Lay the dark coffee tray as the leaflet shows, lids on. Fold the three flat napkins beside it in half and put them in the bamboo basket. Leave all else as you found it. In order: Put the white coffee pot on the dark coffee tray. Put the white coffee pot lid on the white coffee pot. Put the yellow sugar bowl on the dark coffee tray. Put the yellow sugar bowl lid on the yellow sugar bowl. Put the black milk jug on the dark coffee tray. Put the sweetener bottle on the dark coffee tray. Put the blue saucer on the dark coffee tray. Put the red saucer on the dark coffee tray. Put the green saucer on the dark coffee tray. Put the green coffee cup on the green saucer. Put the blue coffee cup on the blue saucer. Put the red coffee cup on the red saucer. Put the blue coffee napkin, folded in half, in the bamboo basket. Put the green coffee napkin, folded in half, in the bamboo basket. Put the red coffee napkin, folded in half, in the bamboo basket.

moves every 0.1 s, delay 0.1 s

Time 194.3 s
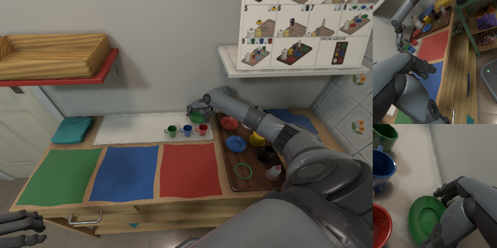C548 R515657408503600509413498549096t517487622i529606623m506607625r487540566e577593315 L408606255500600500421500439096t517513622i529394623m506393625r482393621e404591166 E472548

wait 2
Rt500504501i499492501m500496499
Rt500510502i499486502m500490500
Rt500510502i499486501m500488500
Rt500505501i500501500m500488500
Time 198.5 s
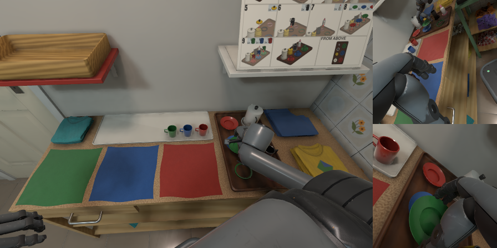C548 R558645348508600501515497599088t517494623i528598625m506598624r487542557e609591253 L408605255500600500421499439096t517513622i529394623m506393625r482393621e403591166 E472548

R505504463500504500500
R505505466500504500500
R503508472e499490475
R502509479
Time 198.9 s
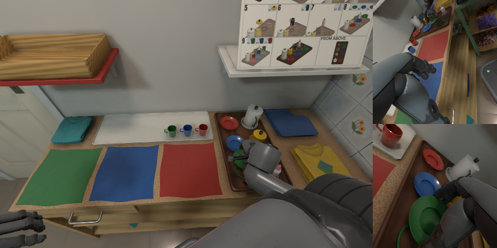C548 R560647335508600502520497598088t517494623i528598625m506598624r487542557e609589241 L408605255500600500421500439096t517513622i529394623m506393625r482393621e404591166 E472548

R501508486t502510502r500501499
R500506491
hold
hold
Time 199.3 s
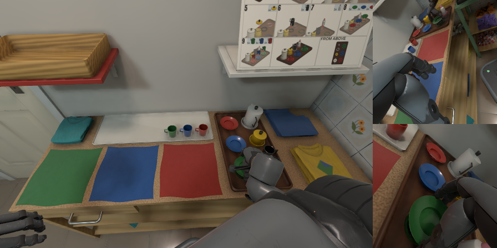C548 R560650329508600501520497598088t518494623i528598625m506598624r486543556e608586235 L408606255500600500421499439096t517513622i529394623m506393625r482393621e404591166 E472548

hold
hold
R500501500500500501500
R501503500500500502500
R501504500500500502500t500510501
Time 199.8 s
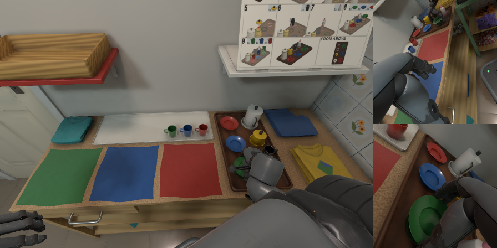C548 R560650329507600501520498598088t518494624i528598625m506598624r486543556e608586235 L408606255500600500421500439096t517513622i529394623m506393625r482393621e404591166 E472548

R501505501500500502500
R501505501500500503500
R501505500
R501506500500500502500
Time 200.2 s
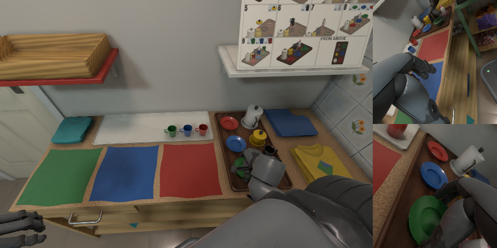C548 R560653329503600501520498598087t517494623i528598625m506598624r486543556e608586234 L408606255500600500421500439096t517513622i529394623m506393625r482393621e404591166 E472548

R500506500
R500505500
R500506500
R500505500
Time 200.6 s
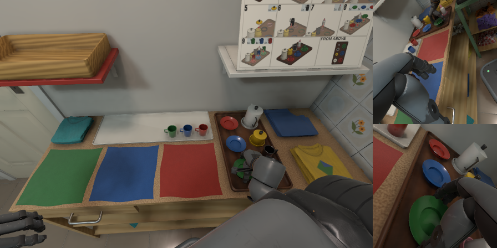C548 R560656329502600501520499598087t517494623i528598625m506598624r486543556e607587234 L408606255500600500421500439096t517513622i529394623m506393625r482393621e404591166 E472548

R500504500
R500503500
R500503500
hold
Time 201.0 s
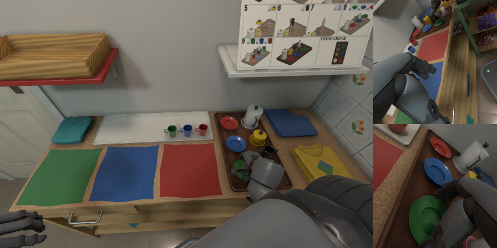C548 R560657330502600501520499598087t517494623i528598625m506598624r486543556e607587234 L408606255500600500421500439096t517513622i529394623m506393625r482393621e404591166 E472548

hold
Rt500508502i500494501m500499501
Rt500503500i500498500m500499500
Rt500499500i500501500m500501500
Ri500501500
Rt500498500i500502500m500502500
Rt500498500i500502500m500503500
Rt500496499i500504500m500506500r500500501
Rt500495499i501506499m500508500r500499505
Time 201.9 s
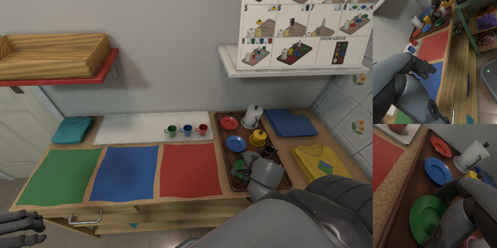C548 R560657329502600501520499598094t517490623i529601624m506600625r486543556e607588234 L408606255500600500421500439096t517513622i529394623m506393625r482393621e404591166 E472548

R500500500i500504499m500506500r500497506
Rt500498500r500498507
Rr500499505
Rr500500504
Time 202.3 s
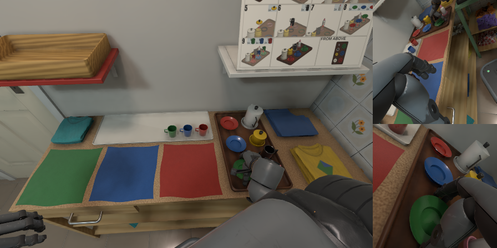C548 R560657329502600501520499598096t517486621i529606623m506607625r487541562e607588234 L408606255500600500421500439096t517513622i529394623m506393625r482393621e404591166 E472548

hold
hold
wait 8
R500497500
R499494500
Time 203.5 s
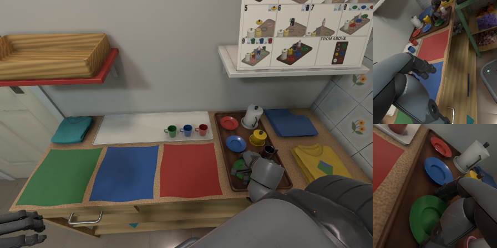C548 R560657329502600501520499598096t517487622i529606623m506607625r487541566e607588234 L408606255500600500421500439096t517513622i529394623m506393625r482393621e404591166 E472548

R499490500e504495503
R499488500
R499488500
R499490500
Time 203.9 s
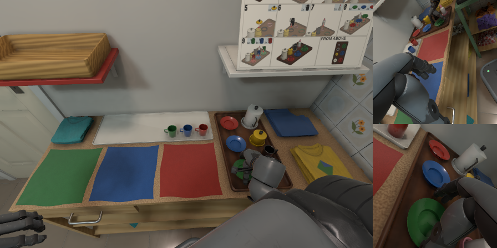C548 R560653329502600501520499598096t517487622i529606623m506607625r487541566e608586234 L408606255500600500421500439096t517513622i529394623m506393625r482393621e404591166 E472548

R499492500
R500495500
R500497500
hold
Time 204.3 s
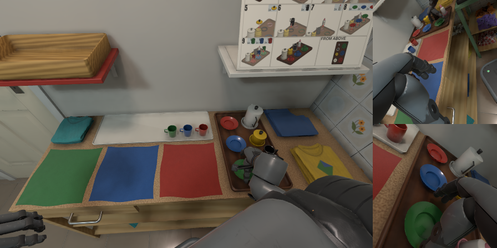C548 R560650329502600501520499598096t517487622i529606623m506607625r487541566e609585234 L408606255500600500421500439096t517513622i529394623m506393625r482393621e404591166 E472548

hold
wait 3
Re497503497
Re487513489
Re477522481
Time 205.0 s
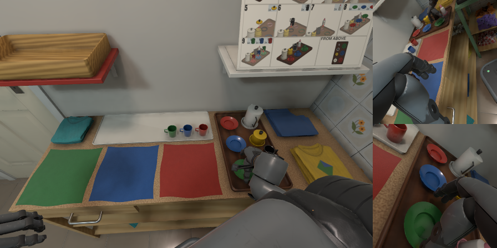C548 R560650329502600501520499598096t517487622i529606623m506607625r487541566e608585233 L408606255500600500421499439096t517513622i529394623m506393625r482393621e404591166 E472548

R499500500e471525479
Re468524481
Re467522482
R500501500e466521484
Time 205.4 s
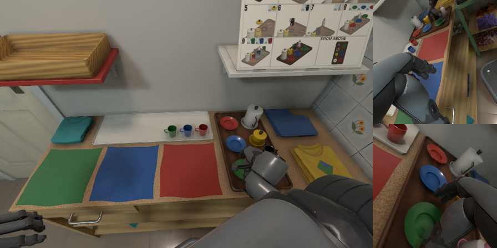C548 R560650330502600501520499598096t517487622i529606623m506607625r487541566e597595225 L408606255500600500421499439096t517513622i529394623m506393625r482393621e404591166 E472548

R499500500e464520486
Re462518488
R499500500e470513492
R500500500500500500500e485506496
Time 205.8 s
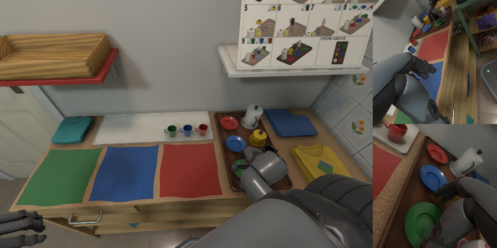C548 R560650329502600501520499598096t517487622i529606623m506607625r487541566e579605218 L408606255500600500421499439096t517513622i529394623m506393625r482393621e404591166 E472548

hold
hold
hold
hold
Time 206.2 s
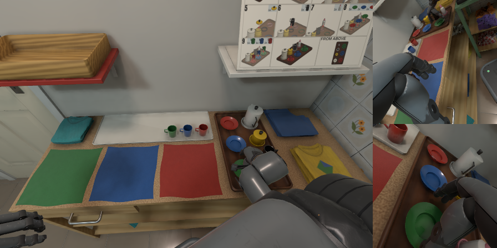C548 R560650329502600501520499598096t517487622i529606623m506607625r487541566e578605218 L408606255500600500421499439096t517513622i529394623m506393625r482393621e404591166 E472548

hold
hold
hold
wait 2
R496500502500497500500t500508502i499491502m500495500
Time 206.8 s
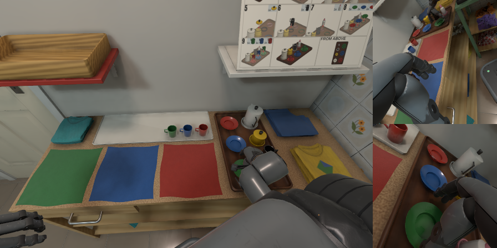C548 R560650329502600501520499598096t517487622i529606623m506607625r487541566e578605218 L408606255500600500421500439096t517513622i529394623m506393625r482393621e404591166 E472548

R493499503500493499500t500514502i499485502m500490500
R489497505500489499500t500514502i499492501m500488500
R485496507500486498500i500496500m500490500
R482495508500484498500i500498499m500495500
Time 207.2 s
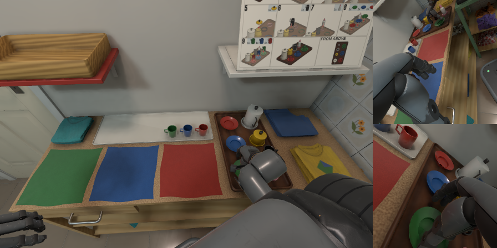C548 R556649331504600501508499600080t517499624i528595625m506596625r487541566e581605220 L408606255500600500421500439096t517513622i529394623m506393625r482393621e404591166 E472548

R482495509500482498500t500493499i500499500m500501500
R482495508501482498500t500497500i500496500m500497500r500500499
R481495508501482498500t500498499i500499500m500498500r500500501
R481495508500483498500t500501499m500498500
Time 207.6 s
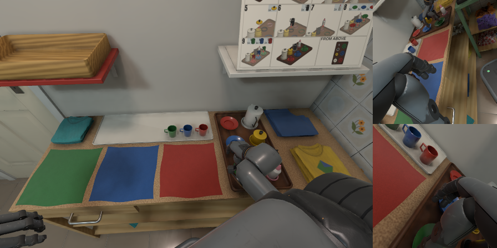C548 R548647334507600503482498598079t517497625i528592625m506593625r487541566e588604227 L408606255500600500421500439096t517513622i529394623m506393625r482393621e404591166 E472548

R482495509500483498500
R482496509501482498500t500501499
R481496509501482498500t501500500i500499500m500499500
R481496509501482498500t500505501i500497501m500497500r500500498
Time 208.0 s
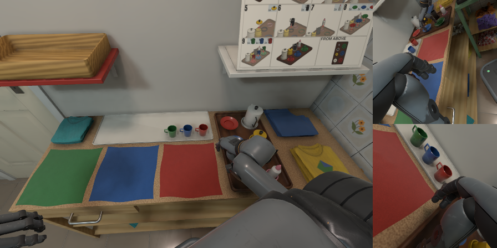C548 R540645338510599506456499590076t517499624i528592625m506592625r487541567e595604237 L408606255500600500421500439096t517513622i529394623m506393625r482393621e404591166 E472548

R481497509501482498500t500501500i500499500m500499500r500500499
R480497510501483499500t500502500i500501500m500501500
R480497511502483500500r500500501
R481497511502482500500
